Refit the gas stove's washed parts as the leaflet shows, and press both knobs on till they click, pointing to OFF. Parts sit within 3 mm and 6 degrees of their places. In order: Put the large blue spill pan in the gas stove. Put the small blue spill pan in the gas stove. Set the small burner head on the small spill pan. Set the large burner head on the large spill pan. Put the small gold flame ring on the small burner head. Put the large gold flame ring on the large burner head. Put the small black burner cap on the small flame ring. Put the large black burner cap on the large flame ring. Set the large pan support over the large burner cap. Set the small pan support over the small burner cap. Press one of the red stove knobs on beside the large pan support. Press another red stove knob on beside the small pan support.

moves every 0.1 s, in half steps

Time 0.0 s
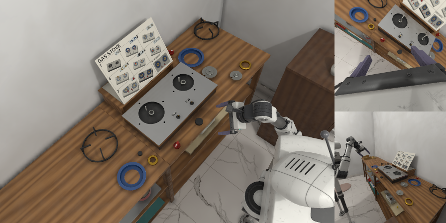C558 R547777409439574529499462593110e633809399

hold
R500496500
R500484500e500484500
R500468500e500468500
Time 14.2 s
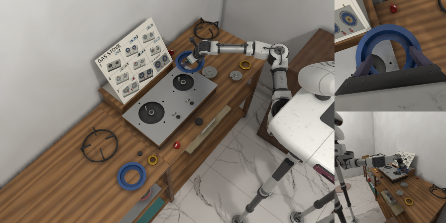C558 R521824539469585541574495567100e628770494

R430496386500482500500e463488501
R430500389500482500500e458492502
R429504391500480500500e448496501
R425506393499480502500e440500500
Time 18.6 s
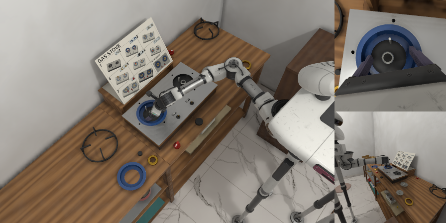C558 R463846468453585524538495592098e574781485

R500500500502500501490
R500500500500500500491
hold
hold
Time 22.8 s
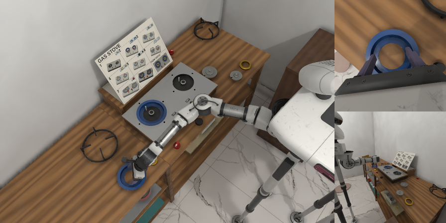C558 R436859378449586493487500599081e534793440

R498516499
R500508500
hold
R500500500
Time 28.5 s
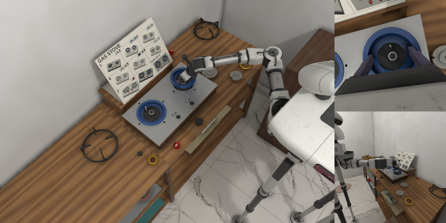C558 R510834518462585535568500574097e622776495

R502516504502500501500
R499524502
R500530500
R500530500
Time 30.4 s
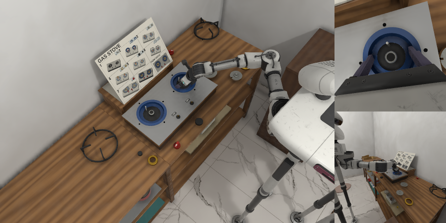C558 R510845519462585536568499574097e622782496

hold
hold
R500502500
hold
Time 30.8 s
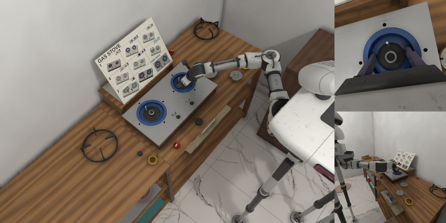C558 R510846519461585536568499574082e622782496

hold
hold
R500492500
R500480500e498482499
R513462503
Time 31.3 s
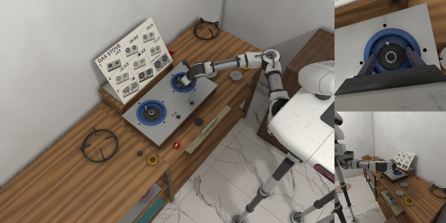C558 R510845519461585536568499574082e622781496

R533448507500502500500
R565452515497504500500
R594466520497506500500
R613480523500506500500e604484477
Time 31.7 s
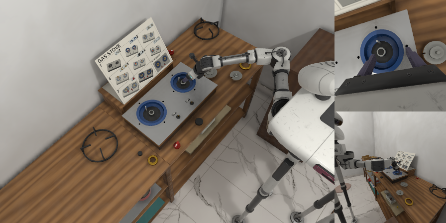C558 R523834521462585537570500572082e635776494

R618488523500506500500e606482468
R619494525500506500500
R618500523498506499500
R616504525498506499500
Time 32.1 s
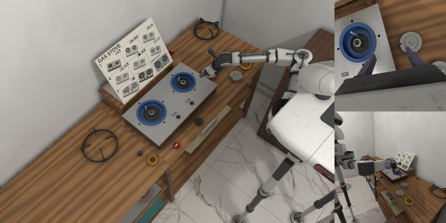C558 R549833526464585538573500569082e658774485

R616510525498506499500
R615520524500506500500e585508443
R613532523500506500500e575514443
R608540523498506499500e565518445
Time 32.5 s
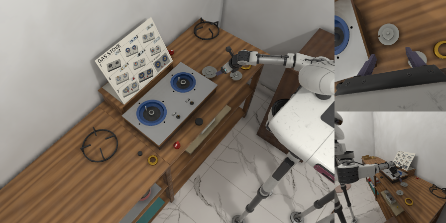C558 R574837532466585540576500565082e677776473

R600546520497506500500e556522447
R587546517500506500500
R571542514500504500500
R548534511
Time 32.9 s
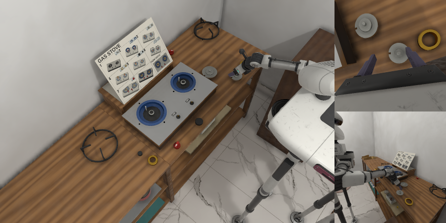C558 R593846535467585541578500562082e687781463

R526526506
R510516503
R503506500500502500500
hold
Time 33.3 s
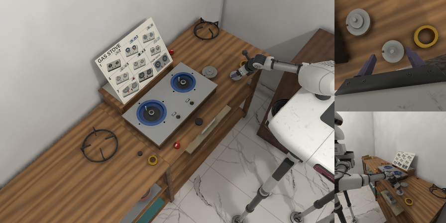C558 R597850536467585540579501562082e689783461

hold
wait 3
R499508504500500500512
R497520510
R497530513
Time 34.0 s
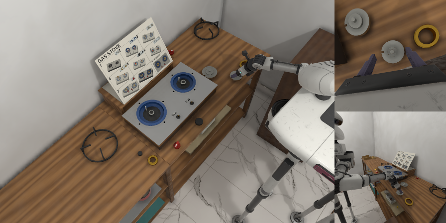C558 R596852537468585541579501562082e688784462

R497536513501500498500
R497536510
R498532506
R500524503
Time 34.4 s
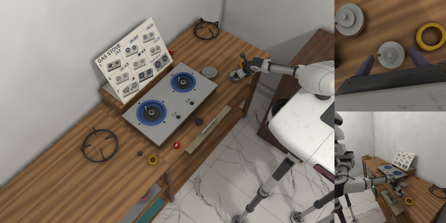C558 R596859539468586541579500562094e686789464

R500518500
hold
hold
hold
R500500500500500500460
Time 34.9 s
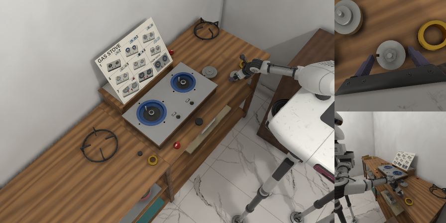C558 R596862539468585541579500562094e686790464

R500500500498500499460
R500500500498500499460
hold
R500500500502500501460
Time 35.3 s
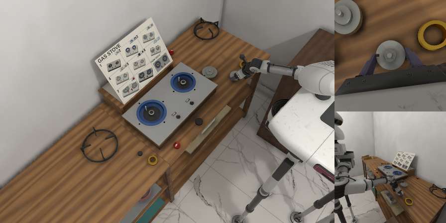C558 R596862539469586540579500562075e686790464

R500500500502500501490
R500492500500500500490
R500480500500500500490
R486462499500506500500
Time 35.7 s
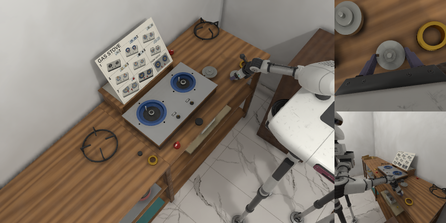C558 R596860539468586541579500562075e686789464

R462446492500518500500
R433434484500528500500
R413432481501536498500e438464560
R401432479501540498500e415464573
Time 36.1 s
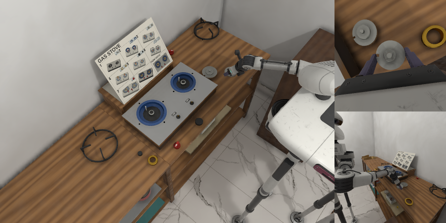C558 R583847536477586546589500546075e678783472

R397436478500544500500e394464576
R397442478500544500500
R395446477501544498500
R391456473501546498500
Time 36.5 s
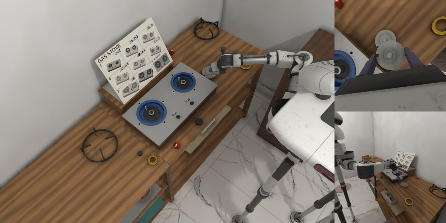C558 R560834532493586551599499515075e654776488

R389470472500548500500
R386484472500548500500e338488531
R385494471501548498500
R386500469503548500500
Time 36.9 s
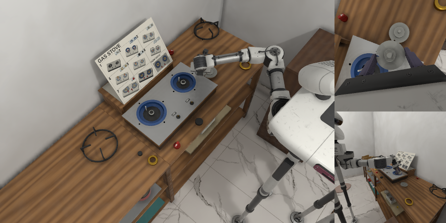C558 R536830525512586550598499478075e619774495

R389506469503546500500e341512486
R402514472500540500500e361496474
R421522477502532501500e392498471
R450526485502520501500e430508479
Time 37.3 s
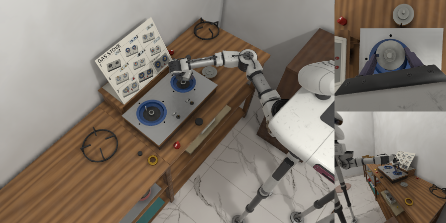C558 R514833519527586544586499450075e589775491

R478528492
R496520499500502500500
hold
hold
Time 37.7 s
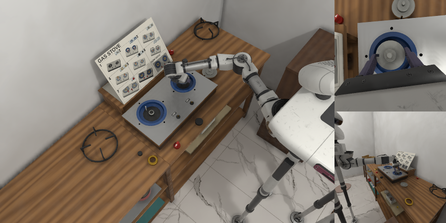C558 R512837518529586543584499446075e585778490

hold
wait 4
R500500500
R501502498500498503500
R501504496
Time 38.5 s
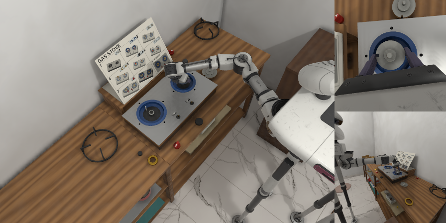C558 R512838518527586544585500447075e585778490

R501504496500498503500
R501504498500500503500
R501506498
R501508498
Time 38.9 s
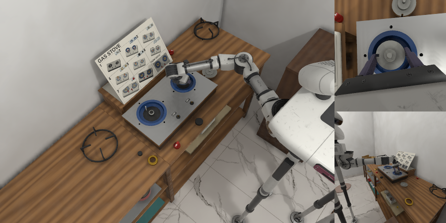C558 R512839518526586544585501447075e587778490

R500510500
R500508500
R500508500
R500508500
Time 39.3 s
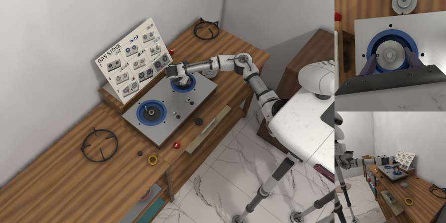C558 R512841518526586544585501447075e587780490

R500508500
R500508500
R500508500
R500506500
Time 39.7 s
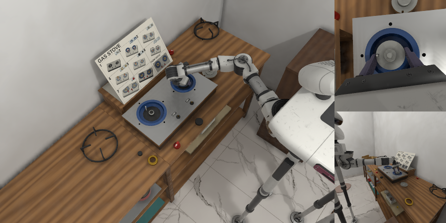C558 R512843518526586544585501447075e586781490

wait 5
R500500500500500500517
hold
hold
hold
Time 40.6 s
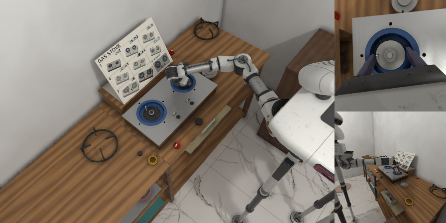C558 R512843518526586544585501447083e586781490

hold
hold
R500494500
R500480500
R506464505499496502500
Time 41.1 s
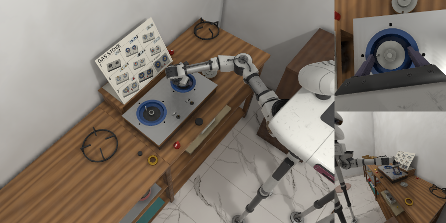C558 R512841518526586544585501447092e587780490

R519448515493488505500
R540452530485476506500e573468518
R563472546478462508500
R577494558471454510500
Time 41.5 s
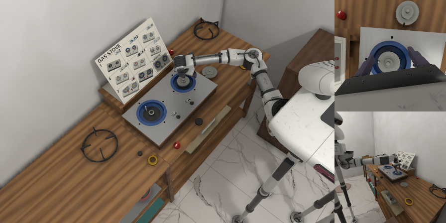C558 R520832524515591539593501463092e602775494

R583508560468450508500
R584518558468450505500
R583524557469450503500e582528500
R581532556472452500500e558528498
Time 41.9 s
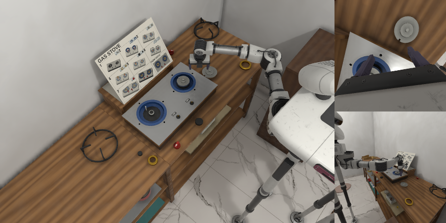C558 R538836537500598519600500499092e624781496

R576544552474454497500e538530500
R567554541477462497500e521532499
R550558530483472496500
R530550520490482497500
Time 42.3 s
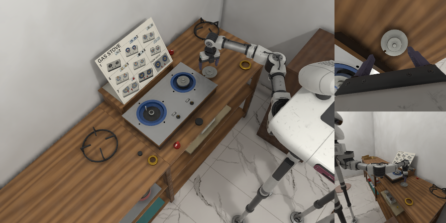C558 R553846546498600502596501527092e629788495

R517534511495490496500
R509518505498494499500
R503508503500498500500
hold
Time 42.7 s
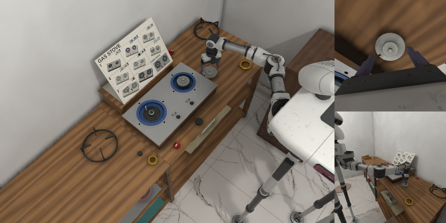C558 R555851548500600500595501532092e629790495

hold
hold
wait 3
R498502499500500500518
R498508499
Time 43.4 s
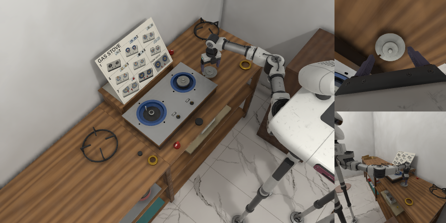C558 R555852548500600500595500532092e629790495

R500516497
R501522498
R501526498
R500530500498498499500
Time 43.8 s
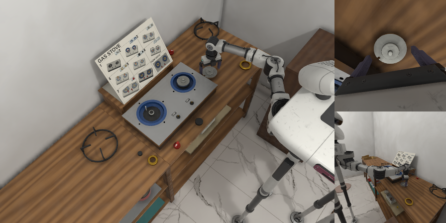C558 R555856547500600500595500532110e629793495

R498532499
R498528499e498504499
R501522498e500504500
R500514500
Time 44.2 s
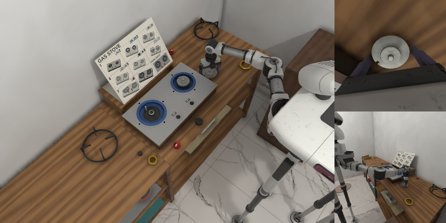C558 R555862547500600499594500533110e628795495

R500508500
hold
hold
hold
R500502500500500500460
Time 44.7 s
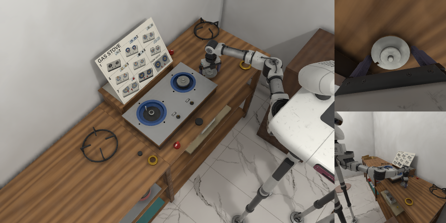C558 R555863547500600499594500533110e628796495

R500502500500500500460
R500500500500500500460
R500498500500500500460
R500500500500500500490
R500500500500500500490
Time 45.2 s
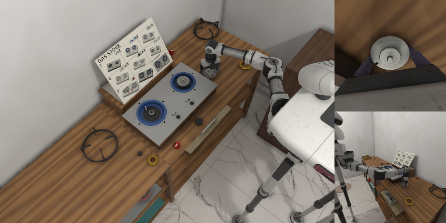C558 R555863547500600499594500533095e628796495

R500492500500500500490
R500480500
R495456496500502500500
R487432487500506500500
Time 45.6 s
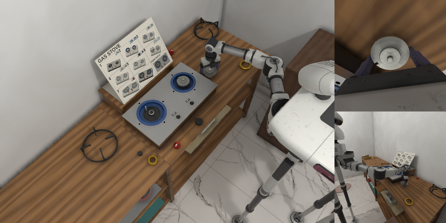C558 R555859547500600499595500532095e628794495

R474410479503512500500e495450503
R462400467501518498500e486446504
R451400455500522500500e477450502
R440410446500526500500e472454500
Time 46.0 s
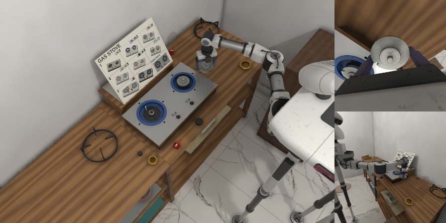C558 R545836538500600500598500518095e626784496

R431424439500530500500e462460500
R425434434500534500500e452468499
R422446428500536500500e446468497
R418452426500536500500e440470495
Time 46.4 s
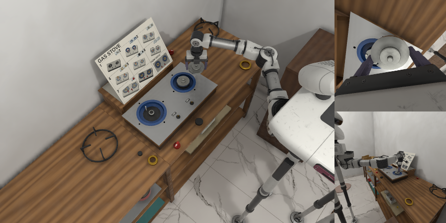C558 R529823524500600500600500492095e616776495

R417460425500536500500e434476493
R415470423500538500500e431482490
R414482422500540500500e426484486
R412492421500540500500e424488482
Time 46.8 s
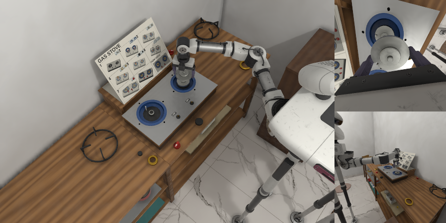C558 R510818507500600500593500464095e601771493

R412502421502538501500e423500481
R412508421502538501500e421502477
R414514422500540500500e423502471
R414518422500540500500e415504465
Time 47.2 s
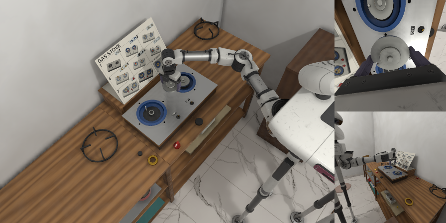C558 R491820490500600500579500438095e583771488

R414522422502538501500e416506460
R414526422502538501500e416512455
R418532426502538501500e423520452
R423540430502534501500e424520448
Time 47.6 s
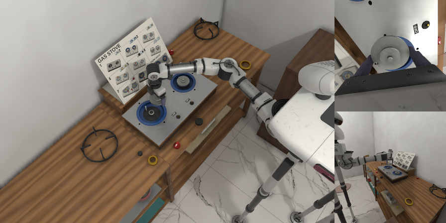C558 R475826475500600500561500421095e565774479

R434546441502528501500e438522452
R453550456500522500500e458526463
R472544474499514502500e474522479
R490532490
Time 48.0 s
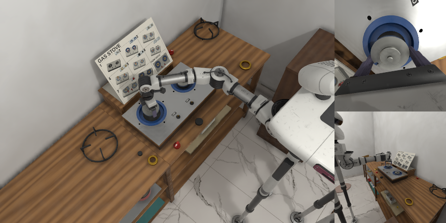C558 R464837465500600500546500411095e554779470

R498516499
hold
R500500500
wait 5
R502500501
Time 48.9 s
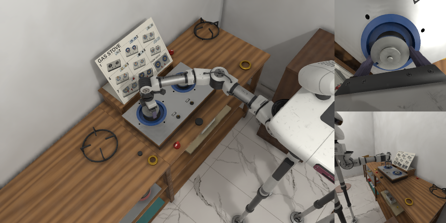C558 R463839465499600500546500411095e554781470

R503504500499500502500
R503506497497500503500
R501508498
R500510500
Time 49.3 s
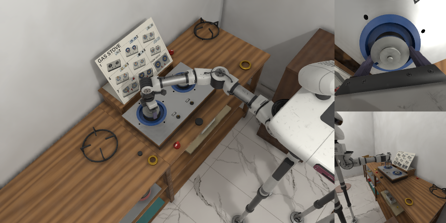C558 R464840465498600499546500411095e555782471

R500510500
R500508500
R500508500
R500510500
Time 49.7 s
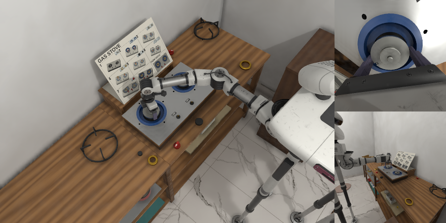C558 R464843465498600499546500411095e555783471

R501510498
R501506498
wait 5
R500500500500500500511
hold
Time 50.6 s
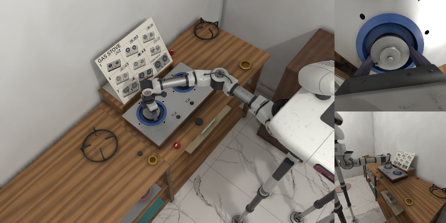C558 R464844465498600499546500411095e555784472

hold
hold
hold
hold
R500494500
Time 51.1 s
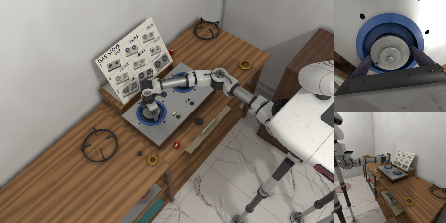C558 R464844465498600499546500411106e555784472

R500482500
R502462494501494498500
R503444484503484497500e494466492
R503444464506468492500e482462480
